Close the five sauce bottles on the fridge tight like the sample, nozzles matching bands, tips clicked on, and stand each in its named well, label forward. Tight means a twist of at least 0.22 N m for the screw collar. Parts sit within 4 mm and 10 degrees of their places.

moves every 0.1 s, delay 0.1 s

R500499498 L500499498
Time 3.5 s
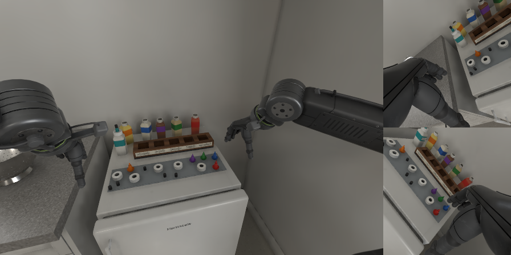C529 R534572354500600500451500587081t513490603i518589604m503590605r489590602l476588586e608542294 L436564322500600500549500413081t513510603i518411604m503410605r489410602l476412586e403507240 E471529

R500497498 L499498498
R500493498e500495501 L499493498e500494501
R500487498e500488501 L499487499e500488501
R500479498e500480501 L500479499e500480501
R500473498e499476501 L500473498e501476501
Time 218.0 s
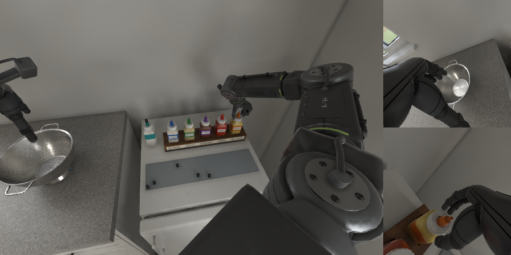C547 R553632397494600497590507544043t508511604i521566605m506567606r492535550l482534545e576553333 L416557309500600500567500426081t513510603i518411604m503410605r489410602l476412586e403500222 E458547

R499483498503500494500r500500503l500500502
R499480499e499489501 Le500501502
R499479499t501500500r500500502l500500501e498484501 Le500501502
R499481499r500499502e497483501
R495484498500497500500l501499502e497487502 Le501499502
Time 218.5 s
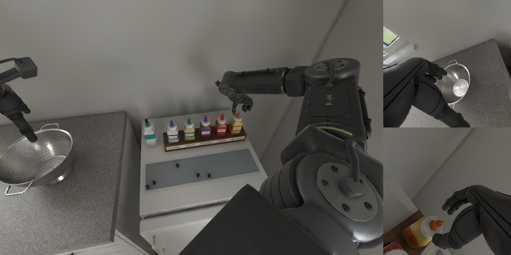C547 R553625397500600500589500545042t512512604i520566605m506567606r492534554l482533548e576549333 L416557309500600500567500426081t513510603i518411604m503410605r489410602l476412586e403500222 E458547

R480490497500491500500e495492503
R462494495500482500500
R442497490500471499500
R430498484500462499500
R427499477500457500500
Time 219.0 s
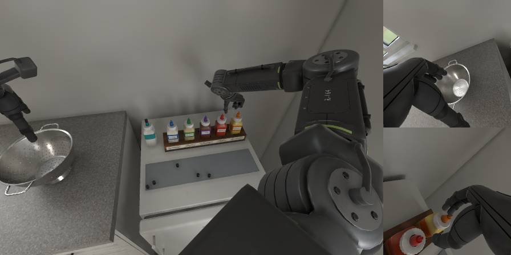C547 R535622394501600500572500569042t512512604i520566605m506567606r492534555l482533550e573546335 L416557309500600500567500426081t513510603i518411604m503410605r489410602l476412586e403500222 E458547

R432499470500456501500e496503503
R441499462500455501500e503508499
R450499456500455501500e510509495
R459500448500455501500e516510492
R467503441499455501500e519509488
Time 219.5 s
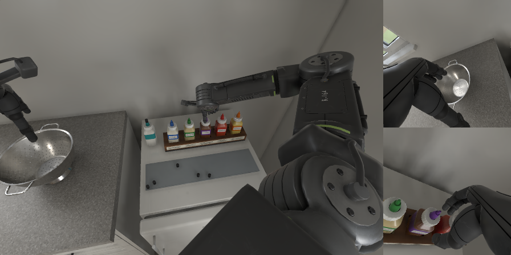C547 R510622379501600500514499599042t512512604i520566605m506567606r492534555l482533550e574548334 L416557309500600500567500426081t513510603i518411604m503410605r489410602l476412586e403500222 E458547

R476508434499455501500e523512483
R484515428499455501500
R493522423499456501500
R500526424499460501500
R504529437499469501500
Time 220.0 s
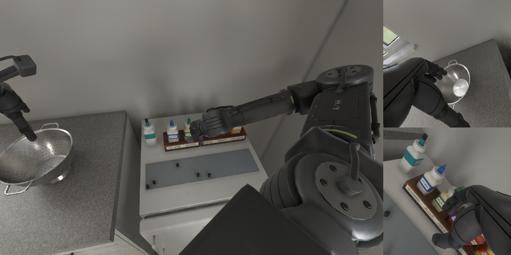C547 R504628349501600501451500587042t512512604i520566605m506567606r492534555l482533550e584553327 L416557309500600500567500426081t513510603i518411604m503410605r489410602l476412586e403499222 E458547

R505530454499479501500
R504530475499489501500
R502530489
R501530496e486509509
R500530498
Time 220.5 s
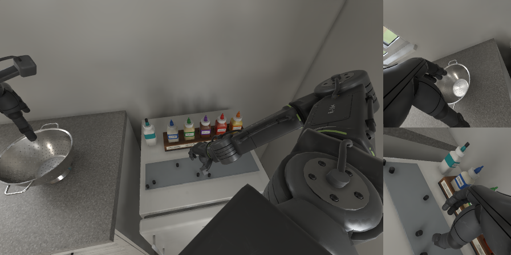C547 R505642338500600500435500576042t512512604i520566605m506567606r492534555l482533550e583555328 L416557309500600500567500426081t513510603i518411604m503410605r489410602l476412586e403500222 E458547

R501530498
R500529499
R501528499
R500525498
R500520498
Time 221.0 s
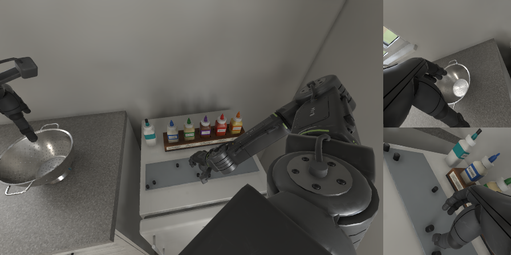C547 R505655338500600500435500576042t512512604i520566605m506567606r492534555l482533550e576561332 L416557309500600500567500426081t513510603i518411604m503410605r489410602l476412586e403500222 E458547

R500513498
R500506499
hold
hold
hold
hold
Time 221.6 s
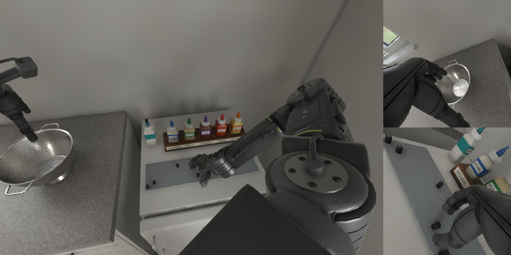C547 R505659338500600500435500576042t512512604i520566605m506567606r492534555l482533550e574563333 L416557309500600500567500426081t513510603i518411604m503410605r489410602l476412586e403500222 E458547

hold
R500499499
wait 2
R500507499t500504500i500496500m499496499
R500513499t500505500i500495500m499494499
R500516499i500495500m500495500
R500513499t500504500i500495500m500496500
R500508499t500503500i500496500m500496500
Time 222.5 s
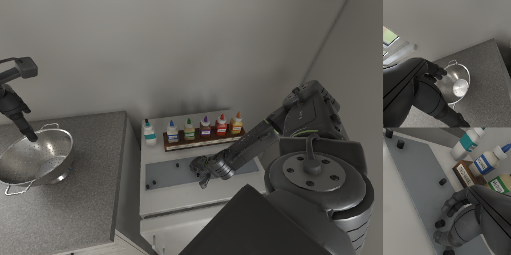C547 R505663338500600500435500576032t512516604i520561605m505561605r492534555l482533550e572565333 L416557309500600500567500426081t513510603i518411604m503410605r489410602l476412586e403500222 E458547

Rt500503500i500496500m500495500
Rt500503500i500496500m500496500
R500499499t500503500i500496500m500496500
Rt500504500i500496500m500496500
Rt500504500i500496500m500496500
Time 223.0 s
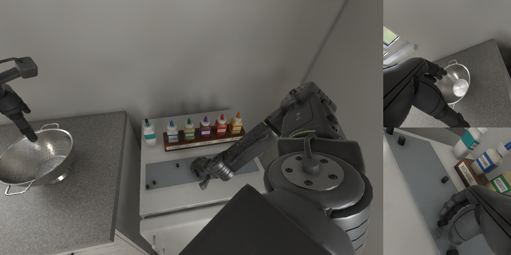C547 R505664338500600500435500576020t512521604i520554605m505554605r492534555l482533550e571566334 L416557309500600500567500426081t513510603i518411604m503410605r489410602l476412586e403500222 E458547

Rt500504500i500496500m500496500
Rt500504500i500495500m500496500
Rt500504500i500495500m500496500
Rt500504500i500495500m500495500
Rt500504500i500495500m500495500
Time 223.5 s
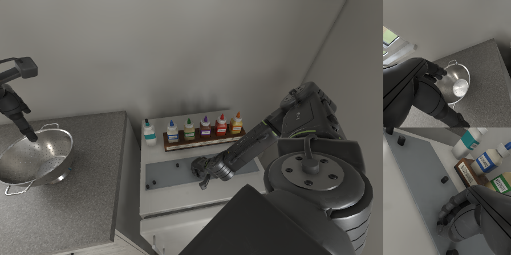C547 R505664338500600500435500576009t513527604i520548605m505549605r492534555l482533550e571566334 L416557309500600500567500426081t513510603i518411604m503410605r489410602l476412586e403500222 E458547

Rt500499500i500495500m500501500
Rt500504499i499499499m500498499
R500498499t501510497i498498498m500496498r500500498l500500499
R500493501l500500498
R501486505t501508498r500500497l501500498
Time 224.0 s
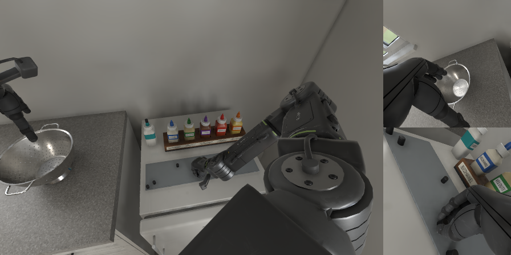C547 R505664338500600500435500576006t513528604i520546605m506548605r492534554l482533549e572566334 L416557309500600500567500426081t513510603i518411604m503410605r489410602l476412586e403500222 E458547

R503473516l501500498
R506461529r500500498l501500498
R508452543r500500498l500500498
R510448551
R510446556t500507498m499495498r500500498l500500498
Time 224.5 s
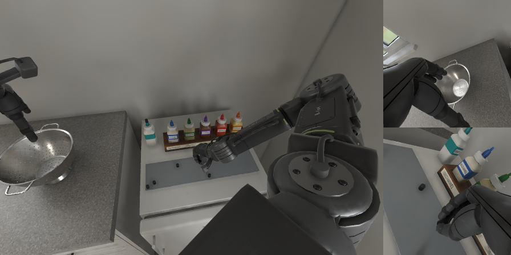C547 R508648352500600500435500576006t513528604i519546605m506548606r492534551l483533546e582557329 L416557309500600500567500426081t513510603i518411604m503410605r489410602l476412586e403500222 E458547

R510445558
R510446558t500509497i500496499m499495497r500501498l500501498
R511448558t500510497m500494497
R511456556
R510466552t500511497i499496499m500493497r499501499l500501499
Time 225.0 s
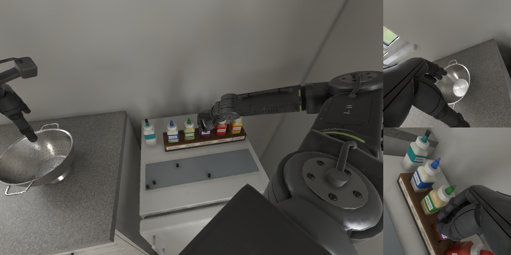C547 R512628375500600500435500576005t513529604i520545605m505547605r492534548l482534544e587553324 L416557309500600500567500426081t513510603i518411604m503410605r489410602l476412586e403500222 E458547

R507480541
R505491529
R503497515
hold
Rt499508497i499497499r500501499l500501500
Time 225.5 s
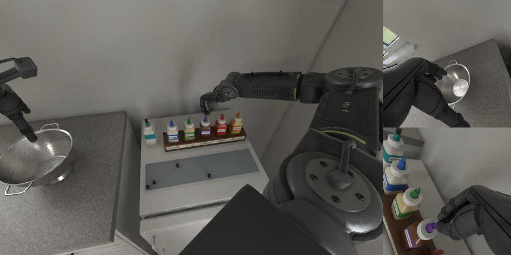C547 R514621390500600499435500576004t513529604i520544605m505548605r491535548l482535543e584552327 L416557309500600500567500426081t513510603i518411604m503410605r489410602l476412586e403500222 E458547

Rt499506498i499498499m499494497
hold
hold
Rt499507498m500495498
R499501498
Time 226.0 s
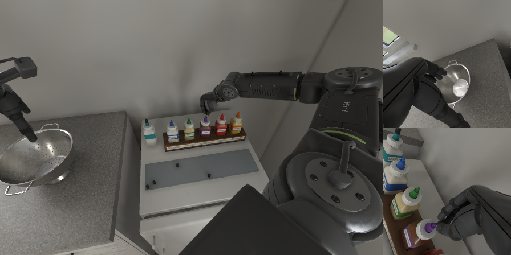C547 R514621390500600500435500576005t513529604i520545605m504547605r491536547l482535543e584552327 L416557309500600500567500426081t513510603i518411604m503410605r489410602l476412586e403500222 E458547

R498503497
R498505497
R498506498
R499507498
R499508498
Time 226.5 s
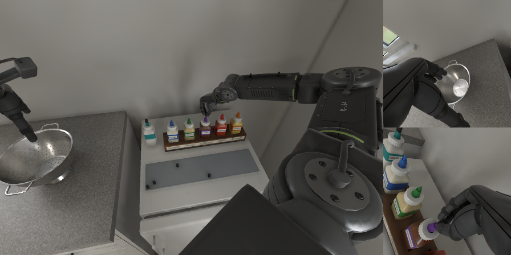C547 R514624389500600500435500576005t513529604i520545605m505547605r491536547l482535543e583552328 L416557309500600500567500426081t513510603i518411604m503410605r489410602l476412586e403500222 E458547

R500507498
hold
hold
hold
hold
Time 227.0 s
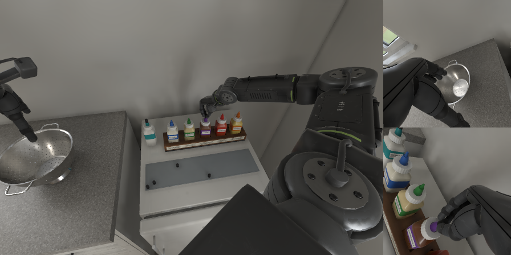C547 R514626389500600500435500576005t513529604i520545605m505548605r491536547l482535543e583552328 L416557309500600500567500426081t513510603i518411604m503410605r489410602l476412586e403500222 E458547

hold
R500500499500499500500t499505498i500499500m500496498
R500500499500498500500t499502500m500498500
R500500499500499500500t500499500i500501500m500501500
R500499498t500499500m500501500
R500497498500501500500t500498500i500502500m500502500
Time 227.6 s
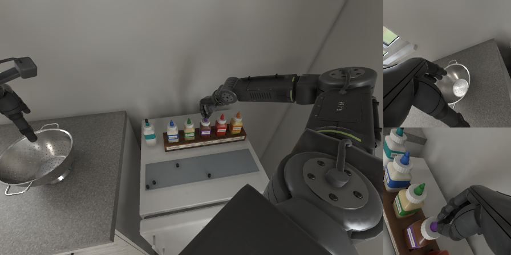C547 R514626389500600500434500575007t512527605i520545605m505549606r491536547l482535543e583552328 L416557309500600500567500426081t513510603i518411604m503410605r489410602l476412586e403500222 E458547

R500495498t500498500i500503500m500503500
R501490498t500495500i500508500m500506500r500499501l500499501
R504486496t500490500i500514500m500511499l500500502
R509488490i500513500m500510499r500499505l500499503
R513493484t500495500r500499504l501498505
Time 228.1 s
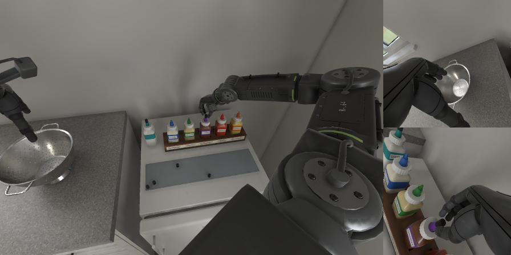C547 R515623389500600500435500576025t512520605i520557605m505558605r491535548l481535544e585552326 L416557309500600500567500426081t513510603i518411604m503410605r489410602l476412586e403500222 E458547

R511500485
R506504491r500499503l500500502
R502509497l500500501
R502511499l500500501
R501510498500500499500r500500502
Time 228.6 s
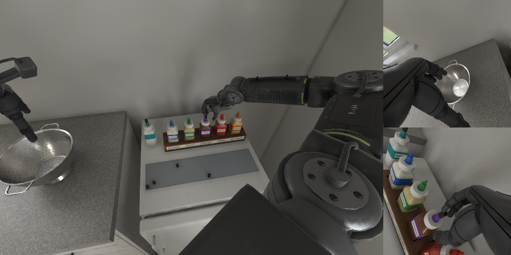C547 R518623386499600500435499576032t512517605i520561605m505561604r492533554l482533549e587552324 L416557309500600500567500426081t513510603i518411604m503410605r489410602l476412586e403500222 E458547

R501510497m501501501l500500501
R501509499
R502508501m501502502
R504508502
R505507502i500502501l501500500
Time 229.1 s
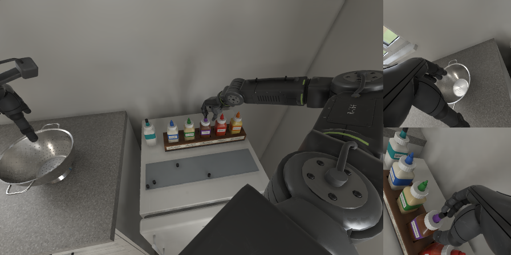C547 R518624386499600501435498576031t512517605i520561605m505560604r492533555l482533550e587552325 L416557310500600500567500426081t513510603i518411604m503410605r489410602l476412586e403500223 E458547

R503502500m501504502
R501496498i500503502
R500495498m500504502
Ri499502501
Ri499500500
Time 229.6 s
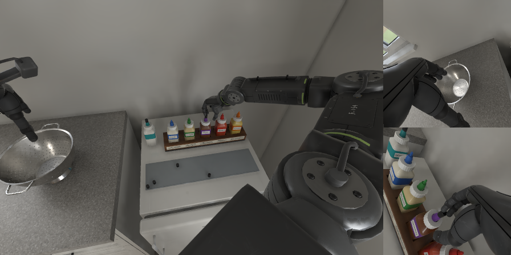C547 R518623386500600500435500576035t512517605i520564606m506564606r492533555l482533550e588552324 L416557310500600500567500426081t513510603i518411604m503410605r489410602l476412586e403500222 E458547

Ri500499499m500499499
Ri500498499
Rm500498499
hold
R496500503t500505500i500495500m500494500
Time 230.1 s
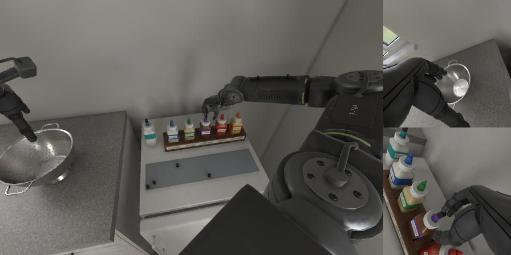C547 R518622385500600500435500576033t512517605i520562605m506563606r492533555l482533550e588552324 L416557309500600500567500426081t513510603i518411604m503410605r489410602l476412586e403500222 E458547

R489500510
R486504513t500505500i500495500m500494500
R489511510t500505500i500494500m500494500
R495514504t500504500i500495500m500494500
Rt500504500i500494500m500494500
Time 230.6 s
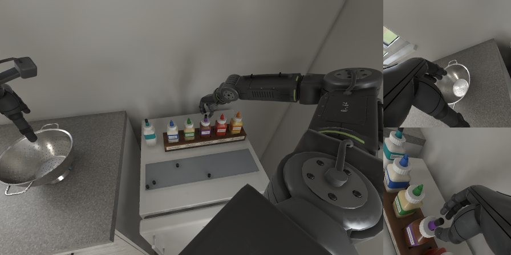C547 R514625389500600499435501576018t512523605i520554606m506554606r492533555l482533550e583553328 L416557309500600500567500426081t513510603i518411604m503410605r489410602l476412586e403500222 E458547

Rt500505500i500494500m500494500
Rt500505500i500494500m500494500
Rt500505500i500494500m500494500
Rt500503499i500498499m499497499
Rt501509497i499496498m499496497r500500499l500500499
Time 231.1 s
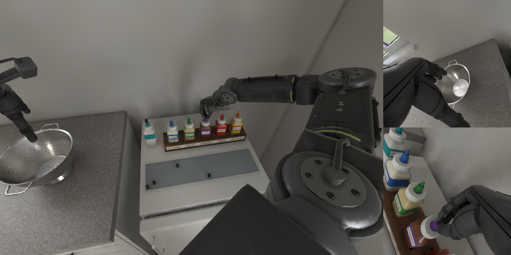C547 R514626390500600500435500576007t512528605i520548606m506547607r492533555l482533550e583553328 L416557309500600500567500426081t513510603i518411604m503410605r489410602l476412586e403500222 E458547

Rt502516494i498494497m499493495r500500497l500500498
Rt502517494i498492497m499492496
R500498498m499491496r500500497l501500498
R500496498i499492497l501500498
R500493498r500500498
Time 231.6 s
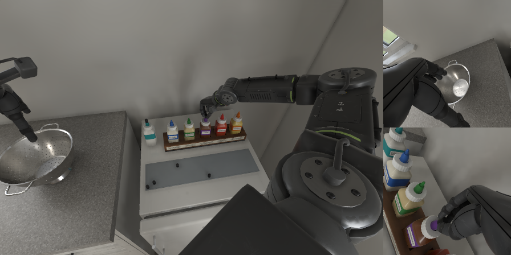C547 R514627389500600500435500576004t512530604i520547605m504546605r492533552l482533547e583553328 L416557309500600500567500426081t513510603i518411604m503410605r489410602l476412586e403500222 E458547

R500492499r500500498l500500498
R500493498i497491497m501494497r500500498
hold
R500496498i497490496m501496498r500501498l500501498
hold
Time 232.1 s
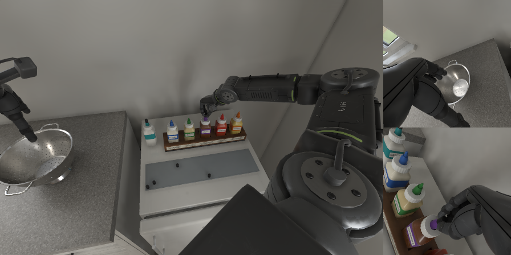C547 R514625389500600500435500576002t514531604i520548606m505543605r492533549l482533545e583552328 L416557309500600500567500426081t513510603i518411604m503410605r489410602l476412586e403500222 E458547

hold
R499498498
Rt499514494m500497498r500501499l500501499
R499500498t499511496i498492497m500498499
R500503498t500504499i499497499m500499500l500500501
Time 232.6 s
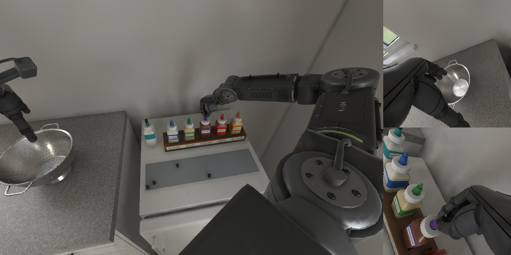C547 R514625389500600500435500576002t514531604i521549606m505543604r492535548l482535543e583552328 L416557309500600500567500426081t513510603i518411604m503410605r489410602l476412586e403500222 E458547

R500506498t500499500i500501500m500501500r500499501l500499501
R500505498t500498500
R500500498t500498500i500501500m500502500
R500490498500499500500t500498500i499502500m500503500
R500482498t500495500i500506499m500509500r500500501l500500501
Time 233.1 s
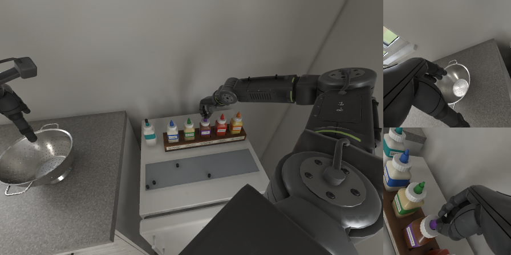C547 R514626390500600500435500576007t514528604i521551606m505545605r492534548l482534544e583553328 L416557309500600500567500426081t513510603i518411604m503410605r489410602l476412586e403500222 E458547

R497479495t499491500i499509499m500515500r500500503l500500502
R493484490t499493500i500507499m500512500r500499503l500499503
R481497478500499500500t499497500i499503500m500506501r499501504
R470512466500497500500r500500504l501498503
R458525454500496500500m500499500r500501503l501500503e484503514
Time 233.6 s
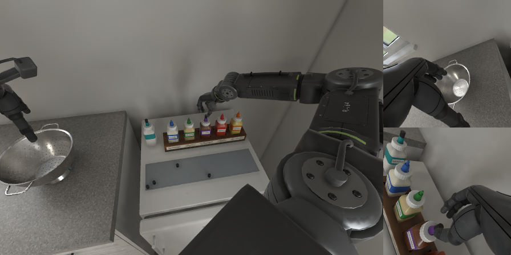C547 R511621386500600500434500575027t513520604i520559605m505560605r492534552l482533547e583552328 L416557309500600500567500426081t513510603i518411604m503410605r489410602l476412586e403500222 E458547

R452533447500496500500r500500502
R449535443500496500500l500500501
R449537441500495500500l500500501
R448537442500495501500
R448537442500495501500e451524521
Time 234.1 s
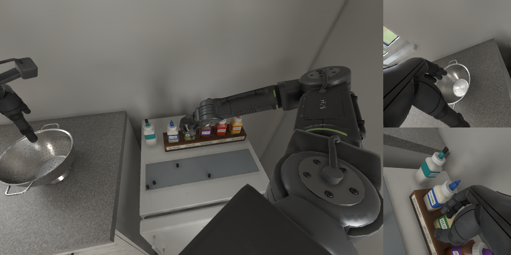C547 R490636363501600500429501571026t513520604i520559605m505559605r492534555l482533550e571558336 L416558309500600500567500426081t513510603i518411604m503410605r489410602l476412586e403500222 E458547

R448537442500496501500
R449537442500496500500
R450536443500496500500
R453533446500496500500e443535502
R463526457500496501500
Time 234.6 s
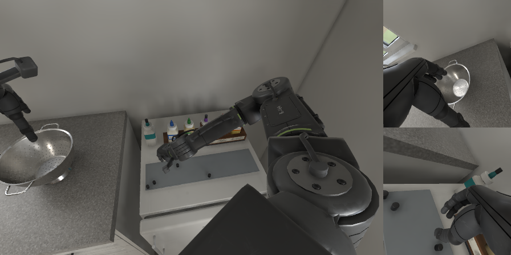C547 R468652339501600500425501566026t513520604i520559605m505559605r492534555l482533550e547572341 L416557309500600500567500426081t513510603i518411604m503410605r489410602l476412586e403500222 E458547

R474518469
R486510483
hold
hold
hold
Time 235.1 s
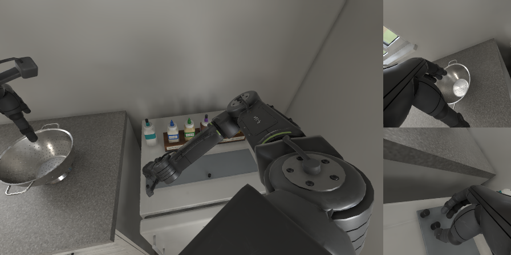C547 R459659329500600500423500564026t513520604i520559605m505559605r492534555l482533550e538577340 L417557309500600500567500426081t513510603i518411604m503410605r489410602l476412586e403500222 E458547

hold
hold
hold
R500506499t500505500i500495500m500496500
R501512499
R501516499i500494500m500495500
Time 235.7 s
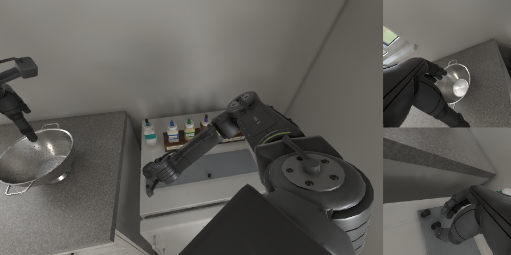C547 R459661329500600500423500564019t513524604i520555606m505556605r492534555l482533550e538578339 L416557309500600500567500426081t513510603i518411604m503410605r489410602l476412586e403500222 E458547

R500513499t500504500i500494500m500495500
R500508499t500504500i500494500m500495500
R500503499t500504500i500494500m500495500
Rt500504500i500494500m500495500
Rt500499500i500494500m500497500
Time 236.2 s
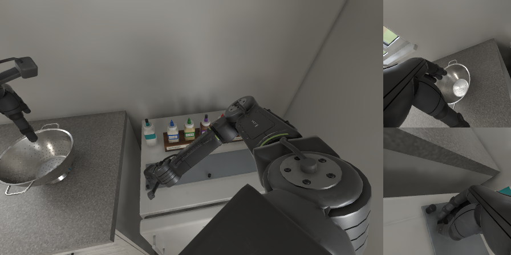C547 R459664329500600500423500564008t513528605i520547606m505549606r492534555l482533550e538581338 L416557309500600500567500426081t513510603i518411604m503410605r489410602l476412586e403500222 E458547

Rt500503499i500498499m500499499
Rt501509497i499497498m500497498r500500499l500500499
Rt501514495i499496497m500496497r500500497l501500498
R500498499t501509497i500501498m500496498
R501493499t500507498i500501499m499495498l501500498
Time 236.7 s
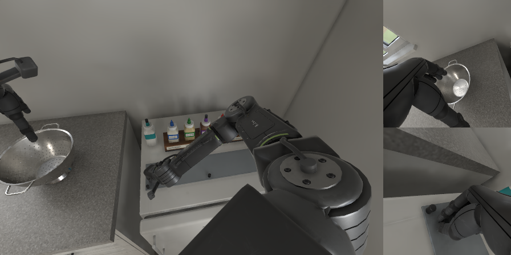C547 R459664329500600500423500564003t513531604i519543605m506549605r492534553l482533549e538581338 L416557309500600500567500426081t513510603i518411604m503410605r489410602l476412586e403500222 E458547

R501485502r500500498l500500498
R504472512t499505499r500500498l500500498e509479508
R508461524e517469510
R514451540t499506498i500498499m500494498r500500498l500500498e526460510
R518447552t499508497r500500498
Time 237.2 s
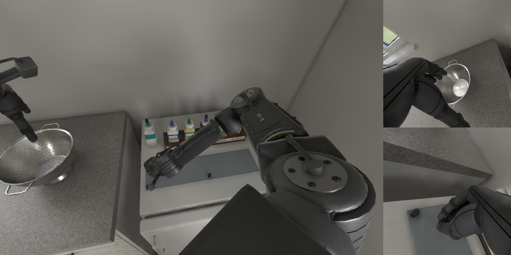C547 R462652336500600500423500564004t514531604i520544605m505549605r492534550l482533546e543571341 L416557309500600500567500426081t513510603i518411604m503410605r489410602l476412586e403500222 E458547

R520446560t499509497i499497499m500493497r500500498l500501498
R521446563t499510497m500492496r500501498
R521447563
R520449563l500501499
R520457561r500501499e514474498
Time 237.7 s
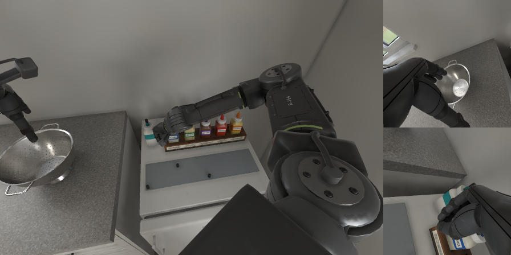C547 R469632360500600500423500564003t513531604i519543605m505549605r492534548l482534544e555558342 L416557309500600500567500426081t513510603i518411604m503410605r489410602l476412586e403500222 E458547

R519467557
R515480545
R511491532
R506497517
hold
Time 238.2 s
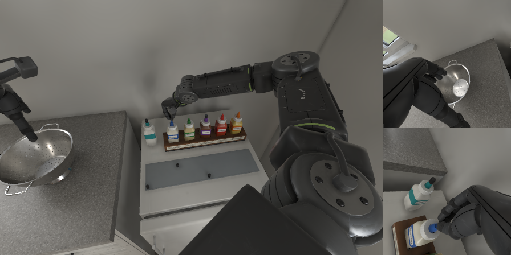C547 R476621382499600499423500564003t513531604i519543605m505549605r492535547l482535543e560550341 L416557309500600500567500426081t513510603i518411604m503410605r489410602l476412586e403500222 E458547

Rt498508497i500499500r499501500
Rt498506498i500501500m500493497
hold
hold
Rm499494497
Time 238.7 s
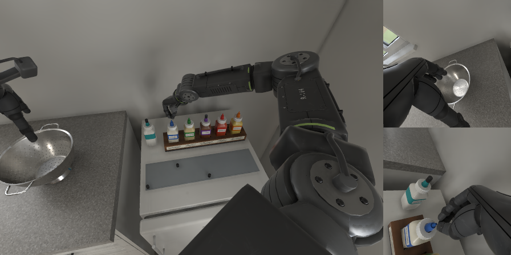C547 R476621383500600500423500564004t513530604i519544605m506549605r491536547l482535543e560550341 L416557309500600500567500426081t513510603i518411604m503410605r489410602l476412586e403500222 E458547

hold
hold
hold
R499500496
R498501495t498508497i500499500m500493497
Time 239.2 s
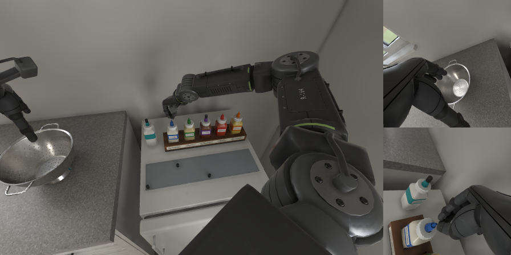C547 R476621382500600500423500564004t513530604i519545605m505549605r491536547l482535543e560550341 L416557309500600500567500426081t513510603i518411604m503410605r489410602l476412586e403500222 E458547

R498503495
R498504497
R499505498
R500507498t499509497
R500508498m499492496
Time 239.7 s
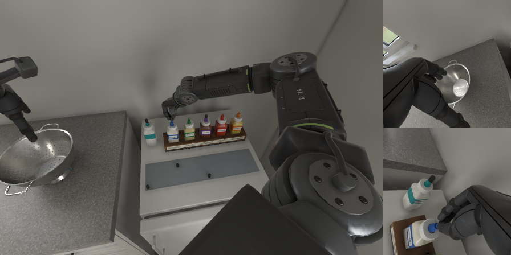C547 R476623382500600500423500564004t513531604i519544605m505549605r491536547l482535543e559551341 L416557309500600500567500426081t513510603i518411604m503410605r489410602l476412586e403500222 E458547

R500508498
R500505498
hold
R500500498t499510497i500499500
hold
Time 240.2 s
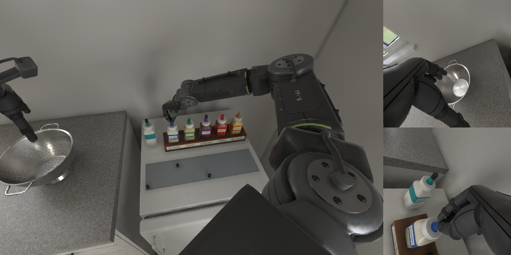C547 R476626382500600500423500564003t513531604i519544605m504549605r491536547l482535543e558552341 L416557309500600500567500426081t513510603i518411604m503410605r489410602l476412586e403500222 E458547

Rm500491496
Rt499507497m500493497
R500500498500499500500t500502499m500498499
Rt500499500i500501500m500501500
Rt500499500i500502500m500501500
